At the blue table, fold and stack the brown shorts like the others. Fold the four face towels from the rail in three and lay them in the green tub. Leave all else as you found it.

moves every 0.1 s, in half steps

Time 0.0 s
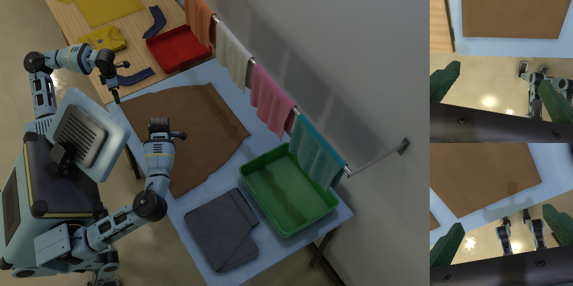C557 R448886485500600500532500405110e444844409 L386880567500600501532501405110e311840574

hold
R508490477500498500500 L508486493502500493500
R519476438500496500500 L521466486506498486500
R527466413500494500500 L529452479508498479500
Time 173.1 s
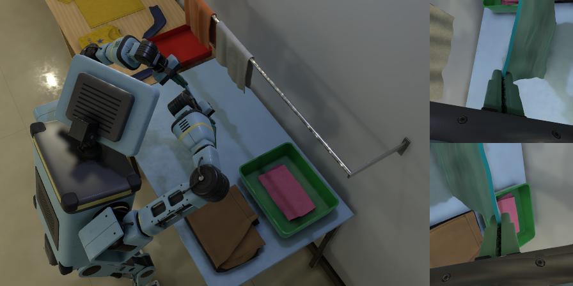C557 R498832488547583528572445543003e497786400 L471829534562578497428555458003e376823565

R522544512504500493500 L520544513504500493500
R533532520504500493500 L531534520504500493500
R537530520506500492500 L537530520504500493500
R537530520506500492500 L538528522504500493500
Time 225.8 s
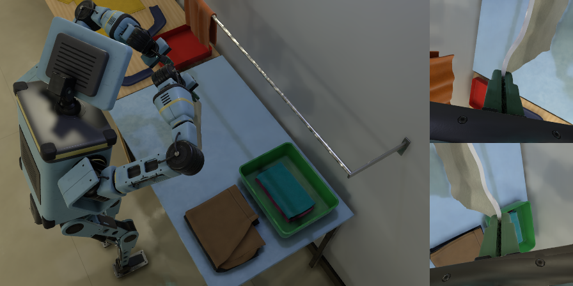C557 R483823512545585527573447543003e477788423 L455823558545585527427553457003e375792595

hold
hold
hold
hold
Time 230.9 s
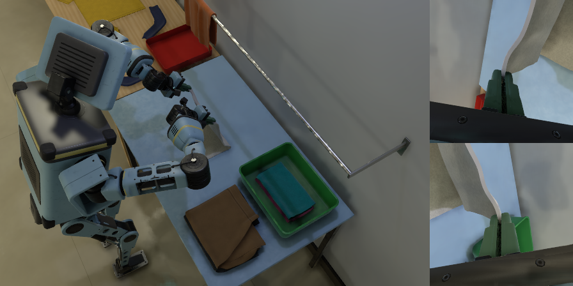C557 R498873521564567538558426534003e484817429 L471873567564567538442574466003e381820598

R463532480499500502500e501510498 L463534480
R463534480e500510500 L463532480
R463534480 L462534478
R463532480 L462532478500500500500
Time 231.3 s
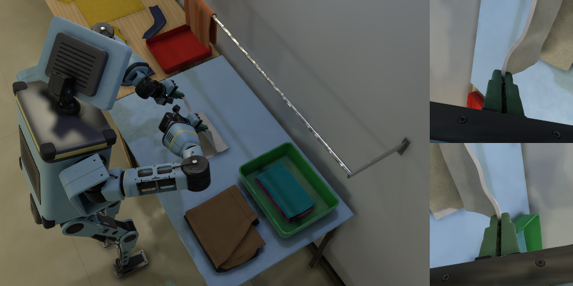C557 R490881516563568537559427534003e484820428 L463880562563568537442573465003e380824599

R464534477 L462536478e498516501
R467532480500500500500 L467534480500500500500
R470534484 L472534483
R473536485 L473536485499500502500
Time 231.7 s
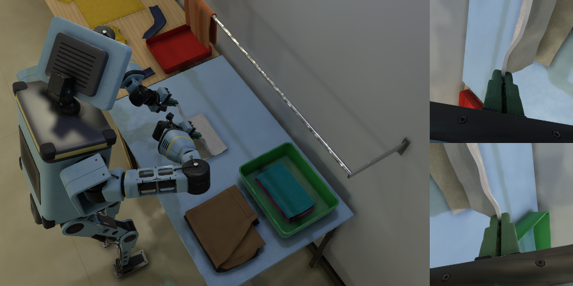C557 R483888512563568537559427535003e484826428 L456888558563568537441573465003e379829599

R473536487498500501500 L473536485
R475534486 L472534483
R475534484e497520505 L472534483
R472536483e497520505 L473534485
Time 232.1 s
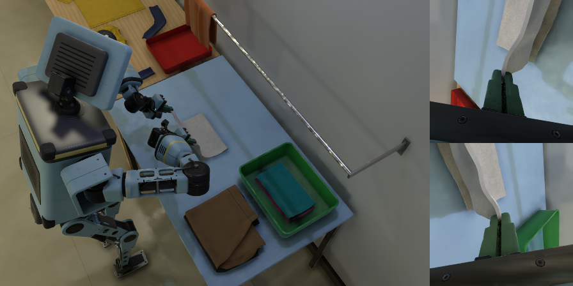C557 R477896509563569537559427535003e484831429 L450895555562569537441572465003e379834598

R473534485501500502500e497524505 L472536483
R473534485e497526505 L472536483500500500500
R473536485e495526506 L473536485501500502500
R473534485 L473532485
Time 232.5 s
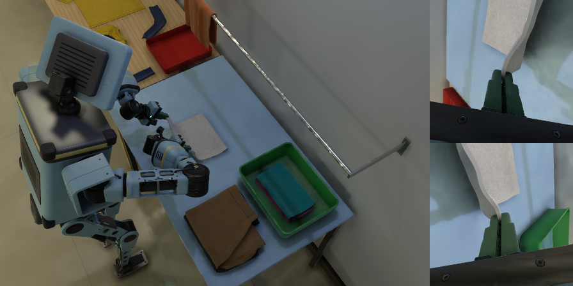C557 R471904505562569537560428535003e483836430 L444903551562569537440572465003e379840597

R473536485 L473534485
R477536486 L475538484498500501500e502522493
R480534487500500500500 L477536486
R480536487 L480536487
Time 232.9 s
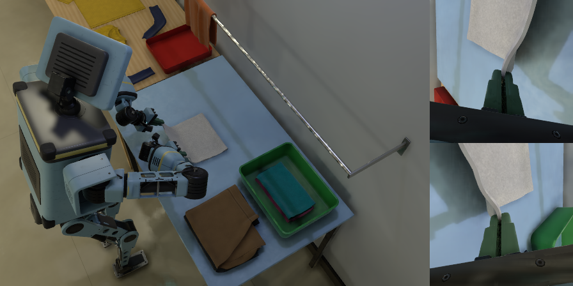C557 R466912502562570537560428535003e482843431 L438911548562570536440571464003e379845596

R480536487498500501500 L480536489
R480536489 L478536490501500502500
R478534490501500502500 L478536488
R480534487501500502500e492522507 L480536487
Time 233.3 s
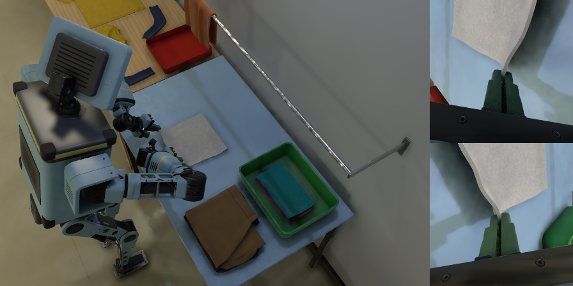C557 R461919500561571536561429536003e480849431 L434919545561571536439571464003e378852594

R480536487e492520509 L480536487498500501500
R483532490 L480532489
R483528490 L483528490
R483526490 L483528490e501516489
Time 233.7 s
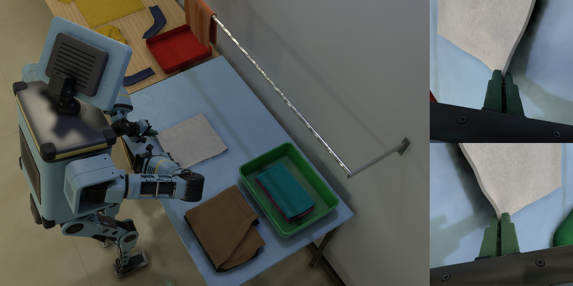C557 R458926498561571536561429536003e478854433 L430926543561571536439570463003e377857592

R485524490 L485524492
R492514494 L490514495
hold
L500500500
hold
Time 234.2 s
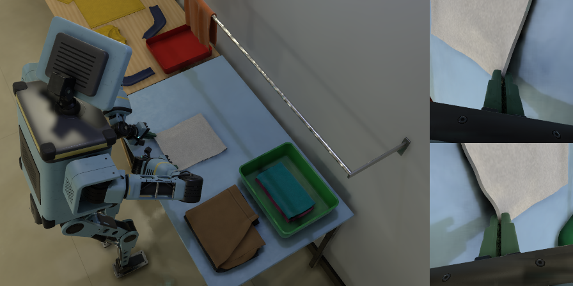C557 R456929496561571536561429536003e476857433 L428929542561571536439570463003e377859590

R501498502500500500517 L502500499500500500517
R503494503 L505494503
R505490503 L510490505
L508492506
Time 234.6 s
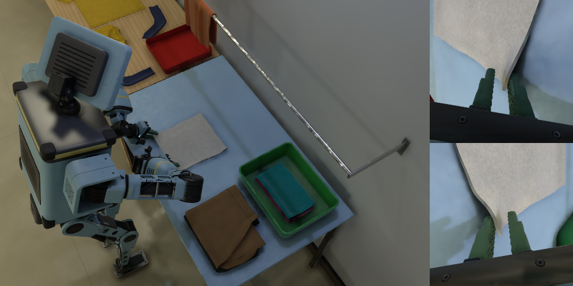C557 R456927497561571536561429536020e477856433 L429928542561571536439570463020e378858591

R498496499 L500496500
R485490490497500505500 L483490490499502504500
R470482482494500508500 L467482480496502507500
R462478478494500508503 L462476478495500510503
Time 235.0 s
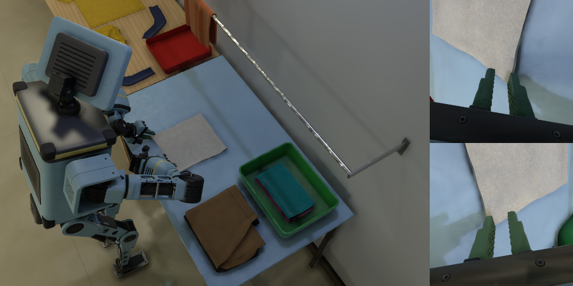C557 R452925494558574534564433538020e477855432 L425925540558574534436567463020e377858591

R465478481495500510510 L465476481493498512510
R491474498490500517500e513472496 L494474495492498515500
R519470515488500522508e521450492 L524470510489500520508e508452519
R531466522486500523500 L536468517486500523500e508440521
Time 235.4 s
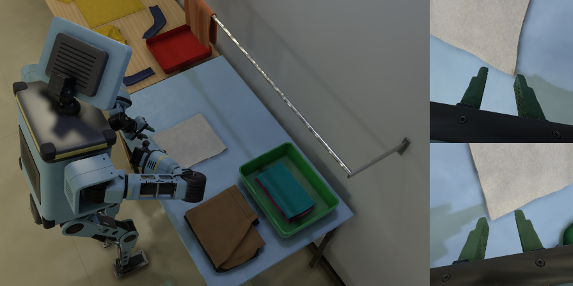C557 R451919494547583528572445542038e480850431 L425919540548583528428556458038e377852594

R533466522486500523507 L536466517486500525507
R531466522486500525500 L534466515486500525500
R531468522486500525504 L536468515486500523504
R537484527488500522500 L543484519487500520500
